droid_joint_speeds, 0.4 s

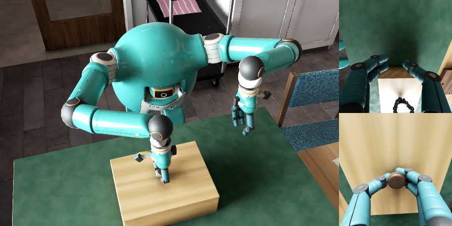R joints 124 55 -70 82 101 -101 -123, 575 -127 113, -2 1 -100, -100 1 2, 7, tips 0 -15 143, 12 8 145, -12 10 145. L joints 135 67 -71 94 -72 105 60, 522 167 202, 7 0 -100, 100 -1 7, 30, tips 0 24 146, 12 -23 147, -12 -23 147. Torso joints 335. Base. Camera 1227 -292 1072, -68 20 -71, 28 96 0

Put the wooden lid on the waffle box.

[-0.01, 0.00, 0.00, 0.00, -0.01, 0.01, 0.00, 0.85, 0.000, -0.061, 0.021, 0.000, 0.058, 0.017, 0.000, 0.062, 0.019, 0.00, 0.00, 0.00, 0.00, 0.00, 0.00, 0.00, 0.76, 0.000, 0.000, 0.000, 0.000, 0.000, 0.000, 0.000, 0.000, 0.000, 0.000, 0.000, 0.000, 0.000]
